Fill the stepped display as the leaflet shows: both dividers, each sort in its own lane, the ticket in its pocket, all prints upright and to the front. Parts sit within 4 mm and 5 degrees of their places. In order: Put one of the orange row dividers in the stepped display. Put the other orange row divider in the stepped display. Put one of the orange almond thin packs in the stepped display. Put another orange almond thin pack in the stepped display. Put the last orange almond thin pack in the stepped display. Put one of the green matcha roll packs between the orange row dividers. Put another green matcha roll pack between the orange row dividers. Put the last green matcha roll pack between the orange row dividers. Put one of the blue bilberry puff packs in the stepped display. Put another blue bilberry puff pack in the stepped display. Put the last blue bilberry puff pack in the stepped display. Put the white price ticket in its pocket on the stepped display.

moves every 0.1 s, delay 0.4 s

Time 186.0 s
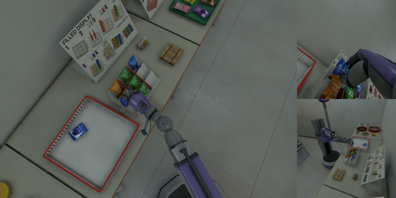C570 R477732338449562559454422543023t518528622i521566623m504566623r492531579l482532570e529724277

R514495543483526522500
R515497542479520524500
R515499541476514525500
R514503538475508526500
R513506533476504526500
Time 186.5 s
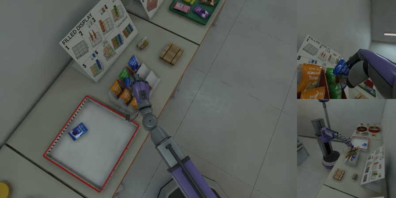C570 R483729359468558575510424564023t518528622i521566623m504566623r492531579l482532570e514722285

R514510529479501526500
R513514520484500521500
R511517511489499515500
R506512503494499507500
hold
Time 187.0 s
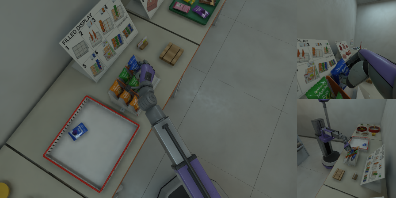C570 R489731377451568555547467582023t518528622i521566623m504566623r492531579l482532570e517712306

R501500499
hold
R501499500
hold
hold
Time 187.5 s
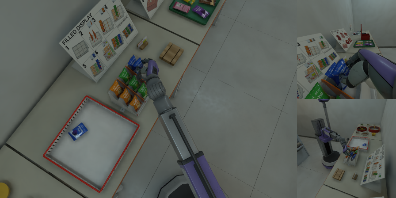C570 R492737381439565546550487585023t518528622i521566623m504566623r492531579l482532570e522713310

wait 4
R505512497500501500500
R510524494
R511529494
R510525495
R508520497
R507515498
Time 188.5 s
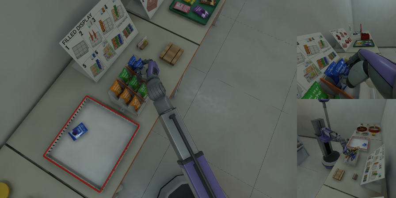C570 R493741380440565546551487585023t518528622i521566623m504566623r492531579l482532570e523717309

R504509499
R502503499
hold
hold
hold
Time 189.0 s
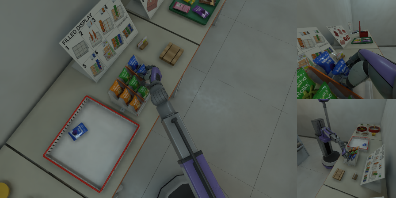C570 R497751379440565546551487585023t518528622i521566623m504566623r492531579l482532570e526725308

Rt499494500i500506500m500507500
hold
Ri500505500
Rt499497500
Rt499496499
Rt498494499
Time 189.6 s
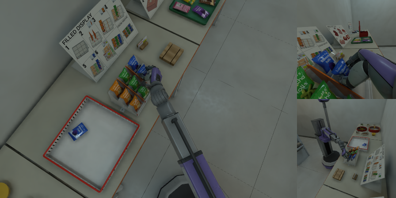C570 R497751378440565546551487585031t517524622i521570623m504571623r492531579l482532570e526725308

Rt498493499
Rt497493500
Rt497493501
Rt497494503
Rt496495503
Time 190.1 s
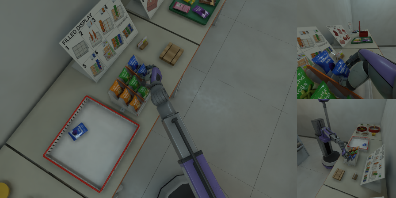C570 R497751379440565546551487585035t517522621i521572623m504573623r492531579l482532570e526725308

Rt496497503
Rt497500501
Rt498502499
R501500499t501502497i503501500m503501499
R503497498t501498497i503504500m503504499
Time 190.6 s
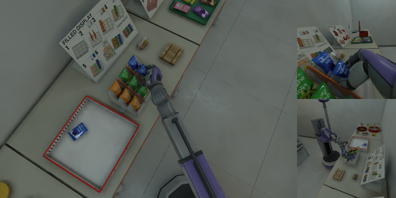C570 R497751378439565546551487585038t515520624i521572623m504573623r492531579l482532570e526725308

R507493496t501495498
R510489494
R511488493t500498501
R511488494
R508491495
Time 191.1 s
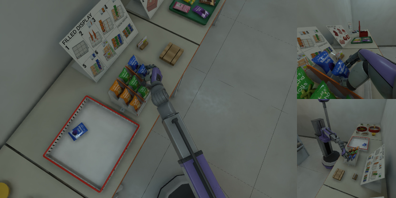C570 R498750378440565546551487585040t515520621i524575623m506576623r492531579l482532570e527724307

hold
R502498499500500501500
hold
hold
R499489489500498492500t500499500i500502500m500502500
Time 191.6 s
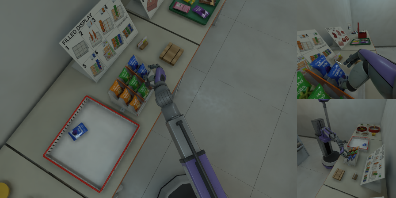C570 R502746375440565546551487585043t515518622i524576623m507577622r492531579l482532570e530721305

R495478477500496483500t500495500i500505500m500505500
R480472463500492474500t500492500i500509500m500508500
R463473455500488470500t500489500i500510500m500510500
R451477451501485471500i500508500
R446480450501484475500
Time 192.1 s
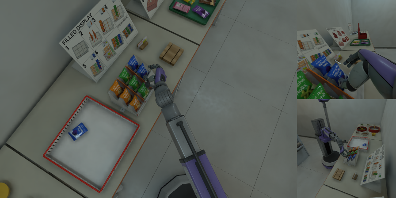C570 R501742372445570545548482586047t515517622i524578623m507579623r492531579l482532570e529717301

R444485450502483481500
R443488452502482486500
R442492453502481490500
R441494453502481493500
R440499453501480495500
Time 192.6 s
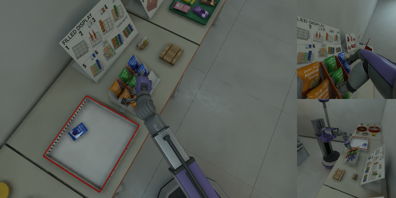C570 R480732349471588537515466593068t515506622i524589623m507589623r492531579l482532570e509704284

R441504455499480496500
R440509458496480496500
R440513460494480495500
R439517461490480493500
R439521462487479492500
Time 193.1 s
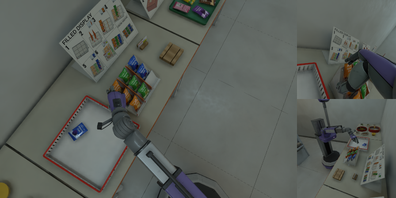C570 R452731326472591531482464591068t515506622i524589623m507589623r492531579l482532570e492702270

R441527465482479490500
R446533470479479488500
R460535478482483489500
R477532488487488493500
R491521494493494497500
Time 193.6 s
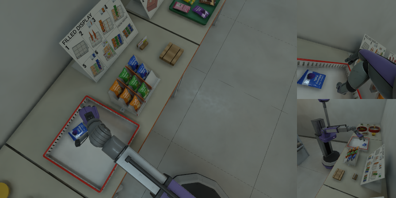C570 R423741307478597506449483584068t515506622i524589623m507589622r492531579l482532570e471702268

hold
R500500499
R501499500
hold
hold
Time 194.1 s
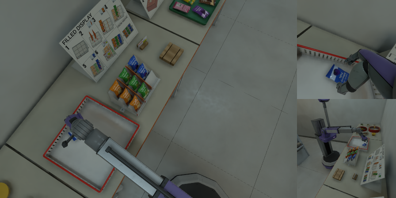C570 R412754300490598485434505575068t515506622i524589623m507589622r492531579l482532570e458707275

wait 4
R502498501
hold
hold
hold
R504501495502500495500
R506504490504500490500
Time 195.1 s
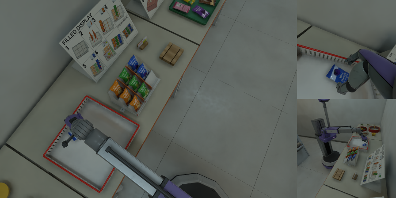C570 R412754300490598485434505575068t515506622i524589623m507589622r492531579l482532570e458707275

R508507484506500484500
R509510483507500482500
R509516485506500484500
R507521488505500488500
R505519493503500493500
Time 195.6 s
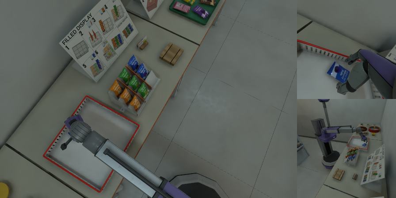C570 R414756297502599489435509576068t515506622i524589623m507589622r492531579l482532570e455707270

R503514497
R505506499
R507502498
R508499497
R508499497
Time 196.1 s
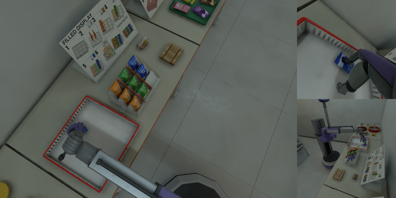C570 R417764293519598496438515577068t515506622i524589623m507589622r492531579l482532570e449712263

hold
R503498499
R502492500
R501486501499500501500i499499500
R498485506498500505500i500499500
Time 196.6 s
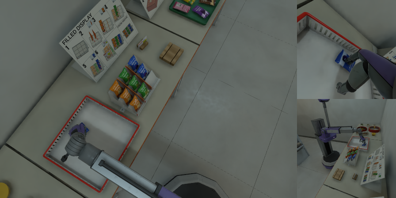C570 R420765292519598496437515577068t515506622i524589623m507589622r492531579l482532570e452713262

R495488511496500510500
R493490514495500514500
R493491515494500515500i500501500
R493491515494500515500
R493492514495500514500
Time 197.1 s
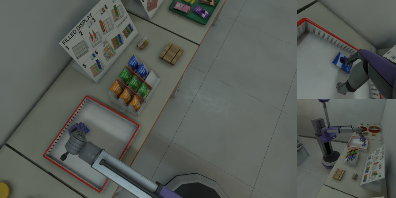C570 R418760294513599493437514576067t515506622i524588623m507589623r492531579l482532570e454710265

R496494510497500510500
hold
hold
hold
hold
